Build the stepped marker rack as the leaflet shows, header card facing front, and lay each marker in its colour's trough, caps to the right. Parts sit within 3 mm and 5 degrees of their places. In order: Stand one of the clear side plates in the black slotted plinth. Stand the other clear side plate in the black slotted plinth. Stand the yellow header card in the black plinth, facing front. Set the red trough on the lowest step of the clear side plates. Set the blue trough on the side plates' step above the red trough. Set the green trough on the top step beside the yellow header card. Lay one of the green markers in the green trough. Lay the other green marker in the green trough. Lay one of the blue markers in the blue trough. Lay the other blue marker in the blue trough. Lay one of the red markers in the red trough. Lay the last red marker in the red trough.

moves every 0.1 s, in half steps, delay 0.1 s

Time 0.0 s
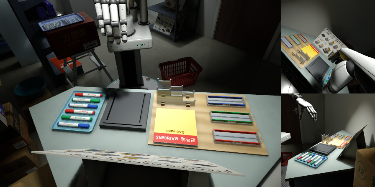C543 R475570421500600499507499400136t521485675i530648677m506649678r482650673l460647646e461495556

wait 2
Ri501500500m501500500r500485502l500497502
Ri503500500m502500500r501441491l502469509
Rm503500500r502416458l509424494
Ri503501500r503428424l511413455
Rr501466433l506444432
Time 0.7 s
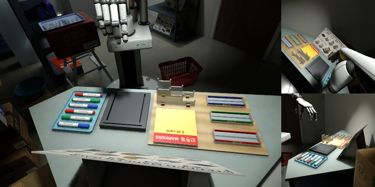C543 R475570421500600499507499400136t521485675i532648677m508649678r483590662l463611655e461495556

Rr501494464l502483451
R500500500l501501481
Rr501500498l500502494
Rl501502495 B502504499
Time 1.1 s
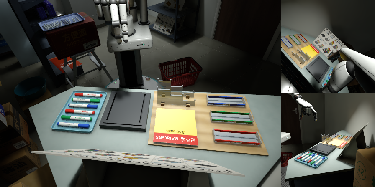C543 R476570421500600499507499400136t521484675i534648677m509649678r485557595l470554590e461495556

B508513498
Rr500500499l501500498 B515525496
R504500498 B522537494
B527545492
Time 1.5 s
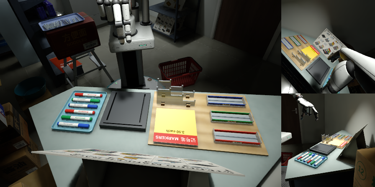C543 R480570418500600499507499400136t521484675i534648677m509649678r486556594l470556585e466495553

B530549492
B530549492
B527545492
B523538493
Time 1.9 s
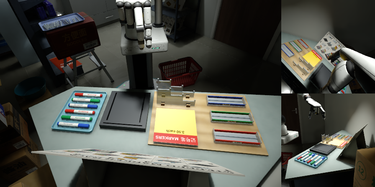C543 R499570406500600499504499400136t521484675i534648677m509649678r486556594l470555585e488495542

B517529495
B510517498
hold
hold
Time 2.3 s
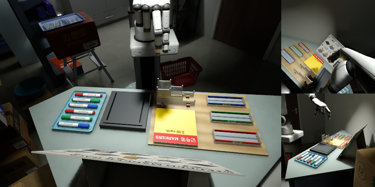C543 R510570399499600500503500400136t521484675i534648677m509649678r486556594l470555585e501495535

hold
hold
hold
hold
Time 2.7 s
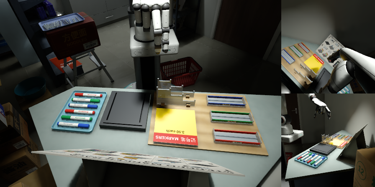C543 R510570399500600499503499400136t521484675i534648677m509649678r486556594l470555585e501495535

hold
R504500496500502502500t500505501i500495501m500495500
R508502490500504504500t500510502i500489501m500489500
R510502488500504506500t500512501i500489500m500488500
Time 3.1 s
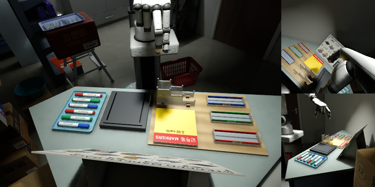C543 R511570398499600500502500400136t521487676i534643679m509646678r486556594l470555585e501495534

R512500488500504508500t500513500m500488500
R512500490500504508500t500510500i500494499m500488500
R512502490500504506500t500511500i500489500m500488500
R512502488500504506500t500512500i500488500m500488500
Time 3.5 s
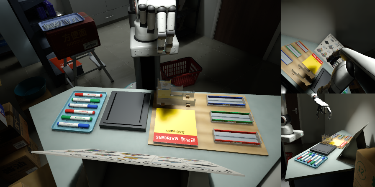C543 R513570395494600500498500400107t522502677i534632678m509630678r486556594l470555585e500494531

R511502486500504506500t500511500i500489500m500488500
R511502486500504508500t500510500i500489500m500488500
R514500487500504508500t500510500i500488500m500488500
R513502485500504508500t500509500i500488500m500488500
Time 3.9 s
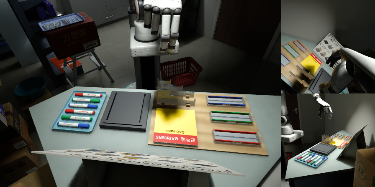C543 R515571392488599501495501400079t522516677i534617678m509615678r486556594l470555585e500494526

R513502485500506508500t500509500i500488500m500488500
R515502483500506508500t500509500i500488500m500488500
R515502483498506508500t500510500i500488500m500488500
R515502483498504508500t500510500i500487500m500488500
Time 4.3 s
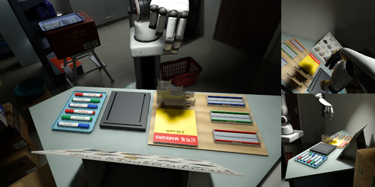C543 R518571389482598502490501400052t522527677i534601678m509600678r486556594l470555585e501494520

R515502483500504508500t500510500i500489500m500495500
R517504481500506510500t500511500i500494500m500495500
R517504483500506510500t500502499i500498499m500498499r500501500
R510500490500504506500t501512497i499492498m500490498r500501497l500500498
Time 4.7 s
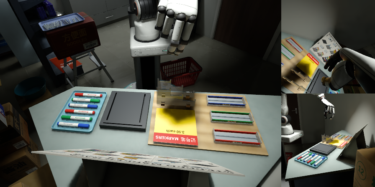C543 R522572385476597503486500401029t522540677i534589678m509591678r486556594l470555585e503494513

R502498498t500503500i500499500m500498500r500501500l501500500
Rr500500501l500500501
R498500502t499497501i500503501l500500501
Rt500510497i499495498m500496498r500500498l500500498
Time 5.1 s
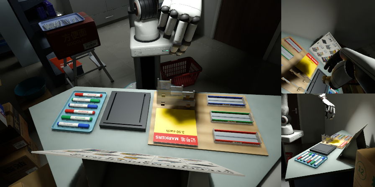C543 R523572384474597504485500401023t522544677i534588678m509587678r486557594l470555585e504494511

Rt500501500i500501500m500501500r500500501l501500500
R496498502r500500501
Ri501504501r500500501
hold
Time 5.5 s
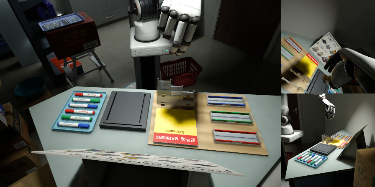C543 R523572384474597504485500401021t522545676i533588678m509588678r486557594l470555585e504494511

hold
R498502502
R498510502e500512500
R498522502e500526500
R498534502e500538500
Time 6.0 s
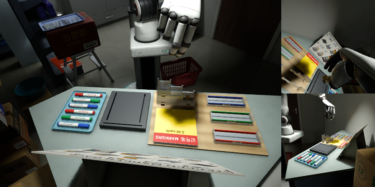C543 R522574384474597504485500401023t522544677i534589678m509588678r486557594l470555585e504495511

R498546502e500542500
R498552502e500542498
R500546500e500542498
R500542500e500542500
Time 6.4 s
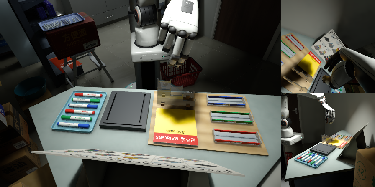C543 R522585384474597504485500401023t522544677i534589678m509588678r486557594l470555585e504503511

R498540502e500542500
R498540502e500540502
R498536502e500540502
R498538502e500540500
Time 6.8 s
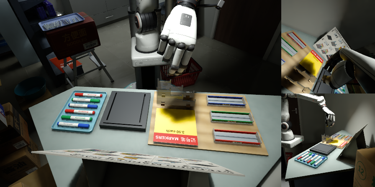C543 R523594384474597504485500401023t522544677i534589678m509588678r486557594l470555585e504513510

R498538502e500540500
R498538502e500540500
R498538502e500540500
R498538502e500540500
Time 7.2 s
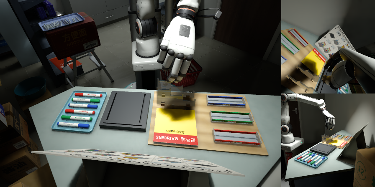C543 R522603384474597504485500401023t522544677i534589678m509588678r486557594l470555585e504521511

R498536500e500540500
R500530500e500540500
R500520502e500534502
hold
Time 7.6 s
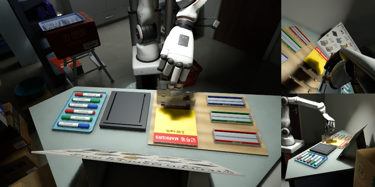C543 R523611384474597504485500401023t522544677i534589678m509588678r486557594l470555585e504532511

hold
hold
hold
hold
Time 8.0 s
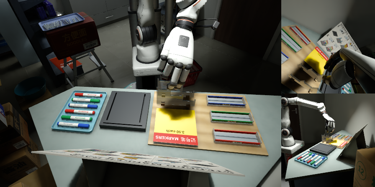C543 R523610384474597504485500401023t522544677i534589678m509588678r486557594l470555585e504532511

R494530500
R492558498
R494572498
R498568500
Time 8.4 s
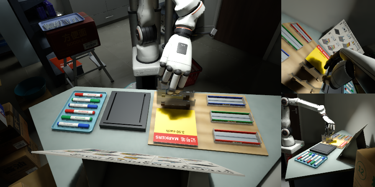C543 R522619383474597504485500401023t522544677i534589678m509588678r486557594l470555585e505532510

R498558502
R498542504
R498520502
hold
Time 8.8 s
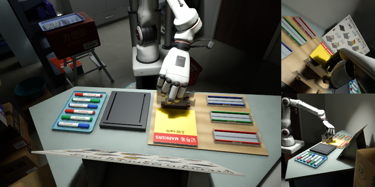C543 R521630383474597504485500401023t522544677i534589678m509588678r486557594l470555585e506533506

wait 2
R500500502
Rt500506500i500496500m500495500
hold
R498498502i500496500
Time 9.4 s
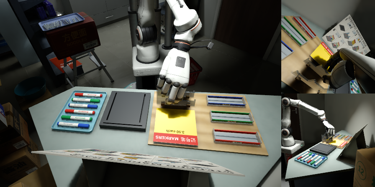C543 R522631383474597504485500401018t522547677i534587678m509586678r486557594l470555585e506533506

Rt500504500i500496500m500495500
Rt499504500i500496500m500495500
Rt499504500i500496500m500495500
Rt500504500i500495500m500495500
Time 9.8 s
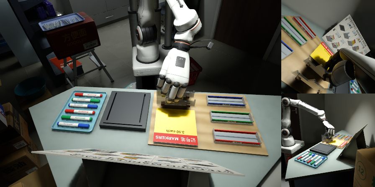C543 R522630383474597504485500401007t521553677i534582678m509580678r486557594l470555585e506533506

Rt500504500i500495500m500495500
Rt500499500i500495500m501500500
Ri500495500m500501499
Rt501507498i499499499m500497498r500500499l500500499
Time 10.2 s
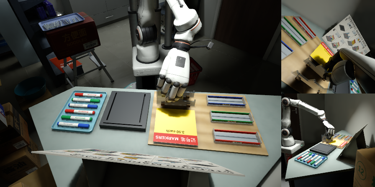C543 R522630383474597504485500401003t521553677i534577678m509578678r486557594l470555585e506533506

Rt501514496i499498498m499494498r500500496l500500497
Rt502518494i498496497m499492497l501500496
Rt501515495i498494498r500500496l501501496
R498480500r500500496l501501496
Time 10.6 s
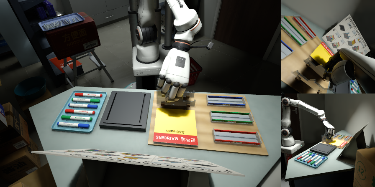C543 R522630383474597504485500401000t521556676i534577678m509577678r486557590l470555582e506533506

R496446500500498500500i499494498r500500496l501501496
R472430493500490500500r500501496
R431444483500476498500r500501496l500501497
R407466477502466498500
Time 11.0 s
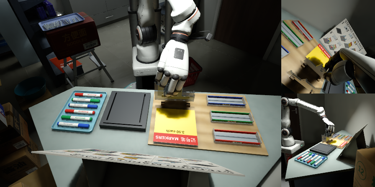C543 R517620382474596502491500400000t521556676i534577678m508577678r486557585l470557577e504532509

R411484481500464498500r499501496l500501497
R425494487498466500500
R436496494498468500500r499501497l500501497
R446496498498468500500
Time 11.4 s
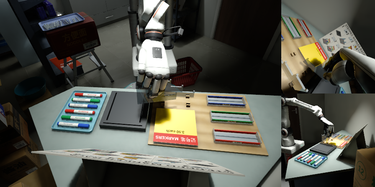C543 R500617378474597496518501402000t521556676i534577678m508577678r486558581l470558574e502532513

R450498500498468500500t501513496r500502499l500501499
R454498500498470500500
R456498502498468500500
R456498504498466500500m500492497r499502499
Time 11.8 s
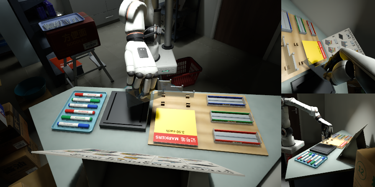C543 R489617377476596489541500409000t521556676i534577678m508577678r486560580l469559573e501532513

R452500504498462500500
R450498504500458502500
R446498506500454502500
R440498506498450500500
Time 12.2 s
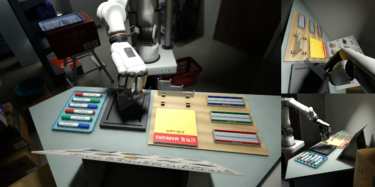C543 R479616377479596480567499426000t521555677i534577678m509576678r485561580l469559572e498533508

R432500505498444500500
R428502505500442500500
R426506507502442502500
R438514506502450502500
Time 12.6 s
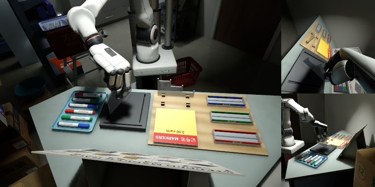C543 R465616378489595471592499460000t521555677i534577678m509576678r485561580l469559572e490535496

R456526504504462502500
R474528503504478502500
R488516502504490502500
R496504502
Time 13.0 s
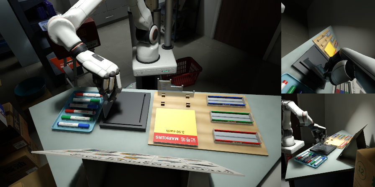C543 R457621378495595469599499484000t521555677i534577678m509576678r485561580l469559572e480541485

Rm499492496
hold
hold
hold
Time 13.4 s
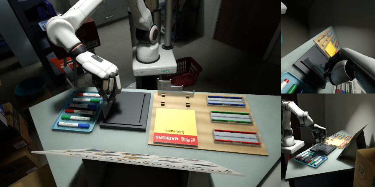C543 R456621378495595470599500484000t521555677i534577678m508576678r485561580l469559572e480542484

hold
R504498504
hold
hold
hold
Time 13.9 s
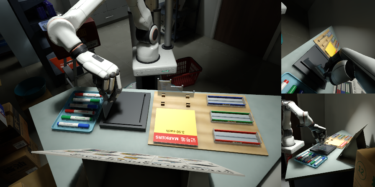C543 R457621379495595470599500484000t521555677i534577678m508576678r485561580l469559572e480541484

R500498502500498498500
R496502504500494496500
R492506506502492494500
R492508504502492494500t501513496m500491495
R498508502
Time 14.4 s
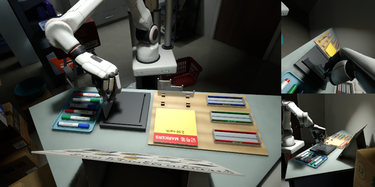C543 R456622379499595470599497489000t521555677i534577678m508576678r485561580l469559572e477543482

R502508502500498498500
R502504504
R500506504
R500504504
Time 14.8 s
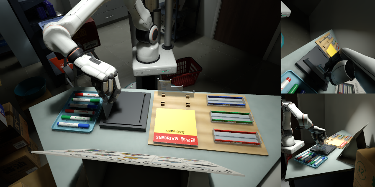C543 R456624379501595470599496490000t521555677i534577678m509576678r485561580l469559572e477544481

R502504504
R502504502504500500500
R500506500506500500500
R500508498506500500500
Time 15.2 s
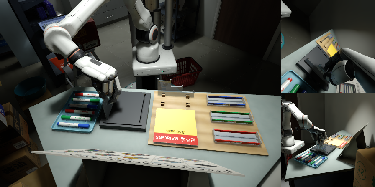C543 R456625380501596471599496490000t521555677i534577678m509576678r485561580l469559572e477544481

R502508498504500498500
R502508498504500500500
R500508500502500500500
R500506500
